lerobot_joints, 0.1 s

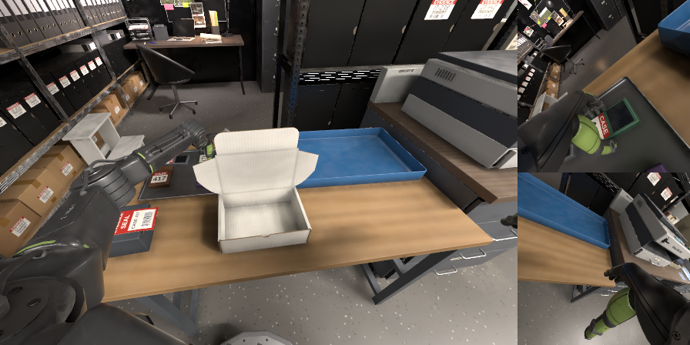R joints 2 133 -11 126 97 -30 42, 406 -357 221, 0 0 -100, 100 0 0, 96, tips 15 -12 123, 21 106 124, 4 106 125, -13 107 122, -28 104 102. L joints 63 46 -61 58 45 -58 43, 644 448 19, 0 0 -100, -89 -47 0, 55, tips 15 -12 124, 21 -81 125, 4 -82 125, -12 -82 122, -27 -80 110. Torso joints 335. Base. Head 20 43. Camera 99 28 549, 69 25 -68, 34 -94 0
{"right_j1.pos": 2.5, "right_j2.pos": 132.8, "right_j3.pos": -10.7, "right_j4.pos": 125.9, "right_j5.pos": 97.3, "right_j6.pos": -29.5, "right_j7.pos": 41.6, "right_grip.pos": 100, "right_thumb_x.pos": 14.9, "right_thumb_y.pos": -12.0, "right_thumb_z.pos": 123.1, "right_index_x.pos": 21.1, "right_index_y.pos": 105.6, "right_index_z.pos": 124.2, "right_middle_x.pos": 3.9, "right_middle_y.pos": 106.3, "right_middle_z.pos": 125.3, "right_ring_x.pos": -12.6, "right_ring_y.pos": 106.7, "right_ring_z.pos": 121.6, "right_little_x.pos": -28.2, "right_little_y.pos": 104.3, "right_little_z.pos": 102.2, "left_j1.pos": 62.8, "left_j2.pos": 46.0, "left_j3.pos": -61.1, "left_j4.pos": 58.3, "left_j5.pos": 45.3, "left_j6.pos": -58.3, "left_j7.pos": 43.4, "left_grip.pos": 57, "left_thumb_x.pos": 15.0, "left_thumb_y.pos": -12.1, "left_thumb_z.pos": 124.2, "left_index_x.pos": 20.9, "left_index_y.pos": -81.1, "left_index_z.pos": 125.4, "left_middle_x.pos": 4.1, "left_middle_y.pos": -82.3, "left_middle_z.pos": 125.4, "left_ring_x.pos": -12.4, "left_ring_y.pos": -81.6, "left_ring_z.pos": 121.7, "left_little_x.pos": -26.8, "left_little_y.pos": -80.5, "left_little_z.pos": 109.9, "t1.pos": 334.6, "forward.pos": 0.0, "left.pos": 0.0, "turn_left.pos": 0.0, "pan.pos": 20.1, "tilt.pos": 43.0}

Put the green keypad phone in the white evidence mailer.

{"right_j1.pos": 2.5, "right_j2.pos": 132.8, "right_j3.pos": -10.7, "right_j4.pos": 125.9, "right_j5.pos": 97.4, "right_j6.pos": -29.6, "right_j7.pos": 41.6, "right_grip.pos": 100, "right_thumb_x.pos": 14.9, "right_thumb_y.pos": -12.0, "right_thumb_z.pos": 123.1, "right_index_x.pos": 21.1, "right_index_y.pos": 105.6, "right_index_z.pos": 124.3, "right_middle_x.pos": 3.9, "right_middle_y.pos": 106.3, "right_middle_z.pos": 125.3, "right_ring_x.pos": -12.6, "right_ring_y.pos": 106.7, "right_ring_z.pos": 121.6, "right_little_x.pos": -28.2, "right_little_y.pos": 104.3, "right_little_z.pos": 102.2, "left_j1.pos": 62.9, "left_j2.pos": 46.1, "left_j3.pos": -61.0, "left_j4.pos": 58.7, "left_j5.pos": 45.7, "left_j6.pos": -59.0, "left_j7.pos": 43.2, "left_grip.pos": 40, "left_thumb_x.pos": 15.0, "left_thumb_y.pos": -11.1, "left_thumb_z.pos": 124.2, "left_index_x.pos": 20.9, "left_index_y.pos": -80.1, "left_index_z.pos": 125.4, "left_middle_x.pos": 4.1, "left_middle_y.pos": -83.3, "left_middle_z.pos": 125.5, "left_ring_x.pos": -12.4, "left_ring_y.pos": -76.7, "left_ring_z.pos": 121.7, "left_little_x.pos": -27.9, "left_little_y.pos": -77.8, "left_little_z.pos": 109.1, "t1.pos": 334.5, "forward.pos": 0.1, "left.pos": 0.0, "turn_left.pos": 0.0, "pan.pos": 20.0, "tilt.pos": 43.0}
